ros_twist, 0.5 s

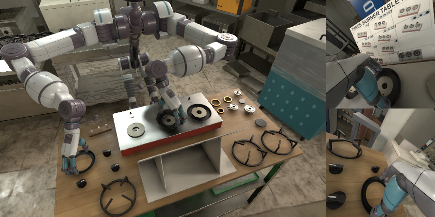R 760 -466 29, 1 -1 -100, 86 -51 1, 100, tips 21 -2 153, 33 116 154, 9 120 154. L 722 -1 113, -6 -3 -100, -87 -49 6, 100, tips 21 2 153, 34 -115 155, 9 -120 154. Base. Camera 1336 -237 817, -68 22 -70, 33 94 -2

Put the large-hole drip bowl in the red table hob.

right_twist: {linear: {x: 0.001, y: -0.001, z: 0.000}, angular: {x: 0.00, y: 0.00, z: 0.00}}
right_gripper: {position: 0.085}
right_thumb: {thumb_x: 0.000, thumb_y: 0.018, thumb_z: 0.004}
right_index: {index_x: 0.000, index_y: -0.013, index_z: 0.002}
right_middle: {middle_x: 0.000, middle_y: -0.013, middle_z: 0.002}
left_twist: {linear: {x: -0.004, y: -0.002, z: -0.026}, angular: {x: 0.06, y: -0.12, z: 0.00}}
left_gripper: {position: 0.085}
left_thumb: {thumb_x: 0.000, thumb_y: 0.000, thumb_z: 0.000}
left_index: {index_x: 0.000, index_y: 0.000, index_z: 0.000}
left_middle: {middle_x: 0.000, middle_y: 0.000, middle_z: 0.000}
cmd_vel: {linear: {x: 0.000, y: 0.000}, angular: {z: 0.000}}
